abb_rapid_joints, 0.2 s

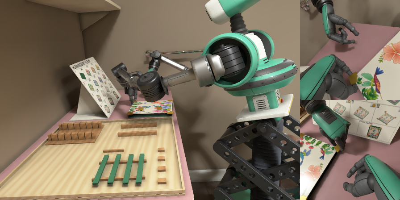R joints 69 12 -19 68 55 -103 6, 607 -93 56, -52 26 -81, 79 51 -35, 5, tips 15 32 125, 16 61 126, 6 44 74, -10 40 66, -22 39 60. L joints 84 22 -62 63 91 -69 -46, 652 35 26, 2 -5 -100, -24 97 -5, 13, tips 16 -28 125, 16 -66 125, 7 -45 63, -10 -43 56, -22 -42 51. Torso joints 143. Base. Camera -164 1113 385, 53 -81 -26, -84 -53 -7
T_ROB_R: MoveAbsJ [68.7,11.8,-19.0,67.9,54.8,-102.9,6.5], vmax, fine, tool0;
T_ROB_R: g_MoveTo 5.0;
T_ROB_R: Set_thumb [15.3,32.3,125.0];
T_ROB_R: Set_index [15.8,60.9,125.6];
T_ROB_R: Set_middle [6.2,43.7,74.1];
T_ROB_R: Set_ring [-9.9,40.0,66.1];
T_ROB_R: Set_little [-21.7,38.7,59.9];
T_ROB_L: MoveAbsJ [84.4,22.5,-61.7,63.0,91.0,-68.5,-45.8], vmax, fine, tool0;
T_ROB_L: g_MoveTo 12.7;
T_ROB_L: Set_thumb [16.4,-27.6,124.7];
T_ROB_L: Set_index [15.7,-65.7,125.5];
T_ROB_L: Set_middle [6.5,-44.8,62.6];
T_ROB_L: Set_ring [-10.1,-42.6,55.7];
T_ROB_L: Set_little [-21.8,-41.8,50.8];
Set_torso [143.4];
Set_base [0.0,0.0,0.0];

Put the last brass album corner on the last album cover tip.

T_ROB_R: g_MoveTo 5.5;
T_ROB_R: Set_thumb [15.1,32.3,125.0];
T_ROB_R: Set_index [15.0,60.6,125.5];
T_ROB_R: Set_middle [6.1,43.7,73.8];
T_ROB_R: Set_little [-21.5,38.7,59.9];
T_ROB_L: g_MoveTo 14.4;
T_ROB_L: Set_thumb [16.4,-25.6,124.7];
T_ROB_L: Set_index [15.7,-66.7,125.5];
T_ROB_L: Set_middle [6.5,-44.9,63.3];
T_ROB_L: Set_ring [-10.3,-42.8,55.3];
T_ROB_L: Set_little [-21.2,-41.1,50.8];
